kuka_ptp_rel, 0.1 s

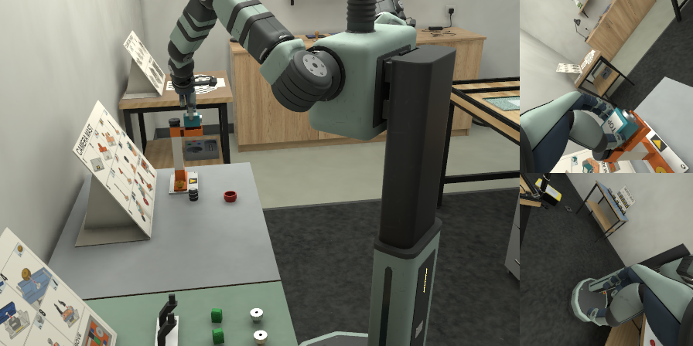R joints 134 41 -56 64 27 -93 119, 205 -645 286, 1 1 -100, -81 59 0, 26, tips 12 12 104, 12 66 105, 6 36 62, -8 34 55. L joints 132 -3 7 92 -20 -8 -31, 576 55 227, 2 0 -100, -70 71 -1, 28, tips 13 -14 105, 21 -55 105, 6 -55 105, -8 -37 47. Torso joints 821. Base. Camera -513 1085 710, 57 -71 -42, -79 -62 -3

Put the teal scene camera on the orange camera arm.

R: GRIP(25.9)
L: PTP_REL {A1 -0.41, A2 -0.07, A3 0.02, A4 -0.25, A5 0.04, A6 0.16, A7 -0.03}
L: GRIP(13.4)
